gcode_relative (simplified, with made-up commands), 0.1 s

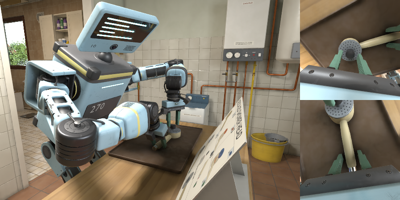R 414 -3 825, 5 48 -87, 99 -11 0, 44. L 430 143 879, 0 0 -100, -59 -81 0, 44. Base. Camera 713 -724 1197, -42 88 -21, 90 43 0

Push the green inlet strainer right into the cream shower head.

T2 G91 G1 X-0.6 Y11.4 Z12.0 A0.0 B0.0 C2.1 S83.6
